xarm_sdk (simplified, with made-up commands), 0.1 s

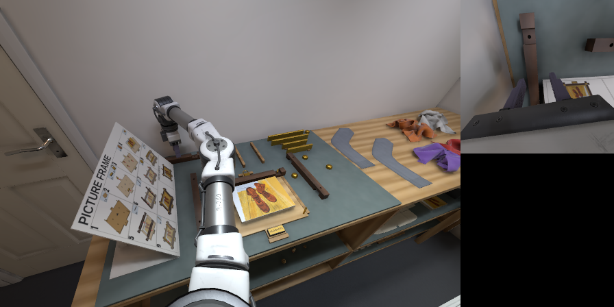R 923 29 923, -2 -1 -100, -99 -17 2, 48. Base. Camera 251 -25 1428, 74 -23 -64, -30 -96 0
arm.set_servo_cartesian([922.9, 28.7, 923.5, 179.0, -0.4, -80.4])
arm.set_gripper_position(373)
base.move(0.0, 0.0, 0.0)

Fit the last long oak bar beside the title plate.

arm.set_servo_cartesian([933.7, 39.6, 924.0, 179.5, -0.6, -88.7])
base.move(0.1, 0.0, 0.0)
